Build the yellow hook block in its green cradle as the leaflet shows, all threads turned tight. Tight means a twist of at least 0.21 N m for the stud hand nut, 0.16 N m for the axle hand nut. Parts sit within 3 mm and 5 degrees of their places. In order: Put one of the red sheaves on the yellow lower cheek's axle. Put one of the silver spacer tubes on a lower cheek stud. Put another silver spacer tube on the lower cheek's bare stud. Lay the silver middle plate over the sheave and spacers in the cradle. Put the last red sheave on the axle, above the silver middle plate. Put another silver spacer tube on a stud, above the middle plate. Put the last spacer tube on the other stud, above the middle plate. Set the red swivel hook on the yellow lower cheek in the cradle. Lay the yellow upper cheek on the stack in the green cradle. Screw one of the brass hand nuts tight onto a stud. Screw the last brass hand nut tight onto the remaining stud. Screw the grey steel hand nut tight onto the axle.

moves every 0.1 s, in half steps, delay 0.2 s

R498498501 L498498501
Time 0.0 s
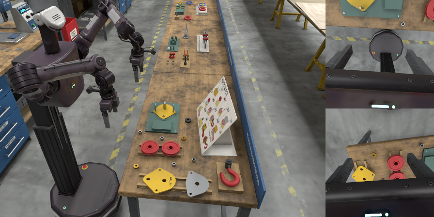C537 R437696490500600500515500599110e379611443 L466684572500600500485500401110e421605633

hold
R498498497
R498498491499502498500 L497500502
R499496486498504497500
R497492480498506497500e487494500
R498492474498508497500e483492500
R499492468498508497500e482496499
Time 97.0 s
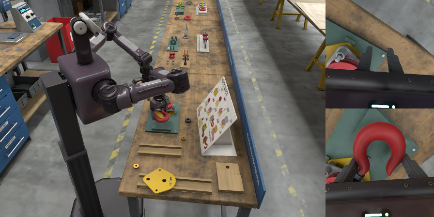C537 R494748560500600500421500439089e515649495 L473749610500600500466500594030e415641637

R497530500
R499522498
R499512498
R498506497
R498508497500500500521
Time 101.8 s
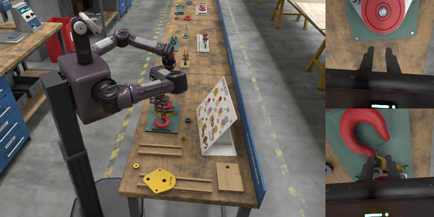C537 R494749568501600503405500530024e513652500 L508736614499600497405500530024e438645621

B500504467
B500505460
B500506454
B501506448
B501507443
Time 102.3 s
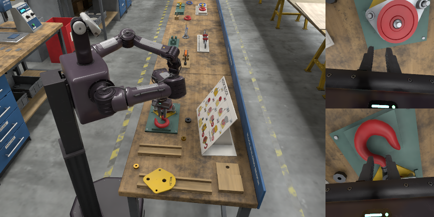C537 R499749558502600503409500541024e509652486 L518736601499600497409500542024e450645616

B501508437
B500508433
B500508429
B501508426
B501509422
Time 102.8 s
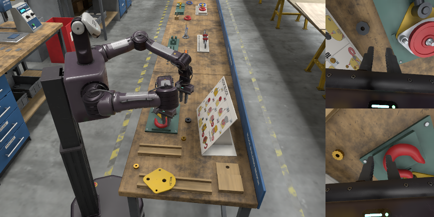C537 R504749537502600503421500562024e497652464 L534736574498600497422500562024e472645604

B501510420
B501510419
B501510418
B501509418
B501509419
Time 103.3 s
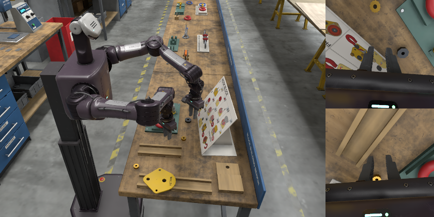C537 R504749508503600502444500583024e474652441 L543736535497600498444500583024e493645582

B501509420
B500509422
B500509424
B501509428
B501509432
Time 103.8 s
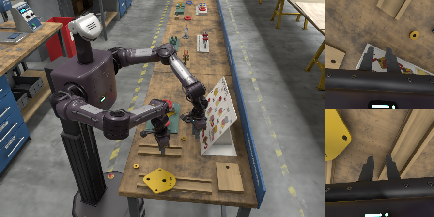C537 R494749480504600501471500596024e446652425 L540736494497600499472500596024e507645555

B501508436
B500507441
B500506447
B500505453
B501505459
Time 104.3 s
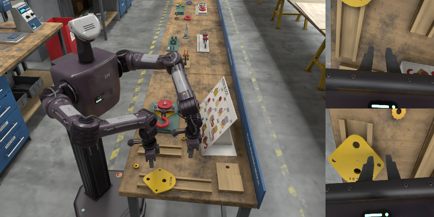C537 R481749462504600500496500600024e422652420 L528736464497600500496500600024e511645531

B500504465
B500503473
B500502480
B500502487
hold
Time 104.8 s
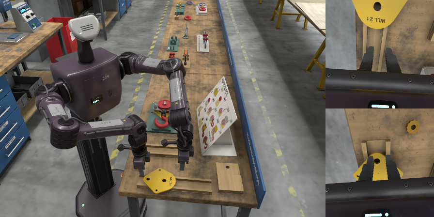C537 R472749453504600499510500600024e409652420 L519736448497600500510500600024e511645519

hold
hold
hold
hold
R498506501 L497506502
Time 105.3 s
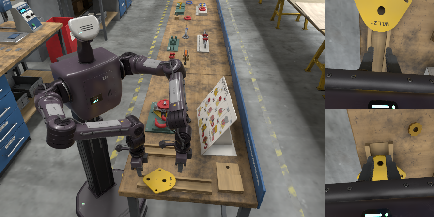C537 R471749452504600499511500599024e408652420 L518736447497600500512500599024e511645518

R497514502 L497516502
R496524501 L497534502
R496528501500502500500 L497548502
R496522501 L497554500
R497512502 L496554501500502500500
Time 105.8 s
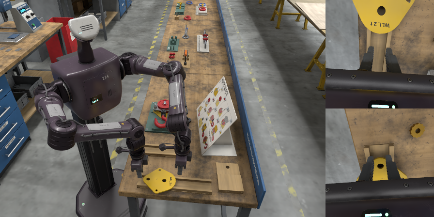C537 R470754452503600499512500599024e408655420 L518745447497600500511500599024e511649517

R497504502 L496546501
R498500501 L497536502
L497524502
L498514504
hold
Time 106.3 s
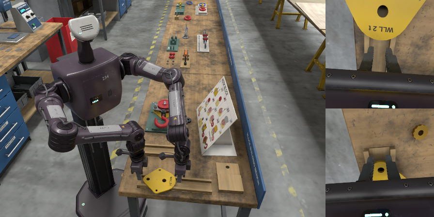C537 R470755452504600499512500599024e408656420 L517755446496600500512500599024e510656515

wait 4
L497498502
hold
L497498502
hold
hold
R498506501 L497506502
R498516501 L496514501
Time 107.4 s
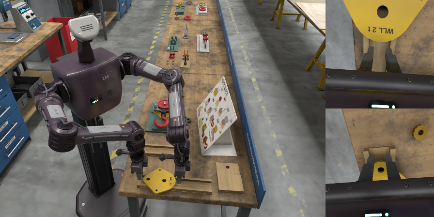C537 R470755452504600499512500599024e408656420 L517756446497600500512500599024e510657515

R498522501 L496520501
R498524501 L498522501
R497518502 L498518504
R498510501 L498510504
R506504501 L492504503
